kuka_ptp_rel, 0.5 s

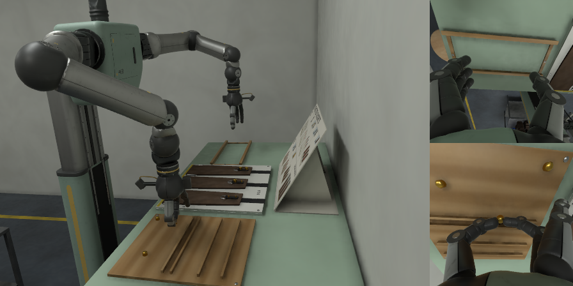R joints 84 69 -116 113 -60 -13 33, 397 -363 39, 1 3 -100, -14 99 3, 7, tips 0 -14 129, 23 93 137, 0 10 131, -23 93 137. L joints 102 67 -117 109 -74 0 -140, 455 390 145, 0 -1 -100, -1 -100 1, 105, tips 0 62 145, 23 -60 147, 0 -61 146, -23 -61 146. Torso joints 858. Base. Camera 718 -1165 505, -22 94 -28, 98 21 -6

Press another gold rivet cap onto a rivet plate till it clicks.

R: PTP_REL {A1 0.50, A2 -12.89, A3 2.12, A4 -1.09, A5 -2.78, A6 0.49, A7 14.71}
R: GRIP(0.0)
R: SET_index({index_x 0.0, index_y 1.2, index_z -0.9})
R: SET_ring({ring_x 0.0, ring_y -1.8, ring_z 0.7})
L: GRIP(105.5)
